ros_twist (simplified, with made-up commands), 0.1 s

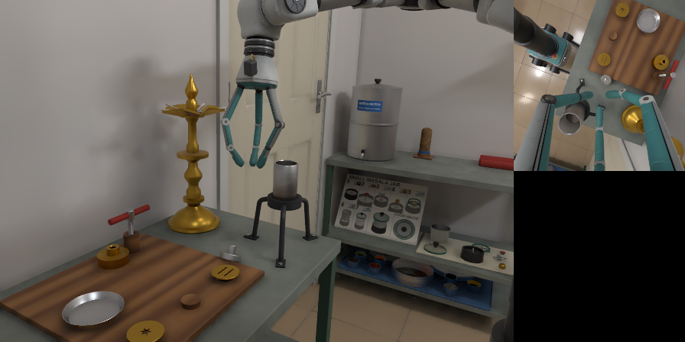R 510 -119 206, -5 17 -98, 99 -10 -7, 29, tips 0 -21 200, 18 10 200, -18 11 200. Camera 78 528 400, 52 -81 -27, -84 -55 2

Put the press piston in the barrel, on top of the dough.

twist: {linear: {x: 0.028, y: 0.066, z: -0.251}, angular: {x: 0.31, y: 0.02, z: 0.00}}
gripper: {position: 0.030}
thumb: {thumb_x: 0.000, thumb_y: 0.000, thumb_z: 0.000}
index: {index_x: 0.000, index_y: 0.000, index_z: 0.000}
middle: {middle_x: 0.000, middle_y: 0.000, middle_z: 0.000}
